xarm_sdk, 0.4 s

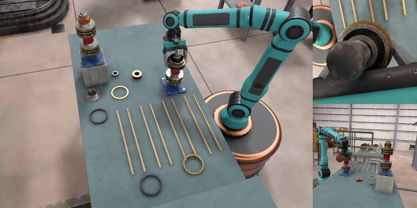R 448 -185 182, 0 44 -90, 100 0 0, 99. Camera 890 746 1111, -22 -58 -79, -95 30 4
arm.set_servo_cartesian([447.6, -184.9, 181.6, 179.9, -26.2, 90.0])
arm.set_gripper_position(764)

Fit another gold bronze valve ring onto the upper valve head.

arm.set_servo_cartesian([447.8, -184.7, 169.2, 179.9, -26.2, 90.1])
arm.set_gripper_position(649)
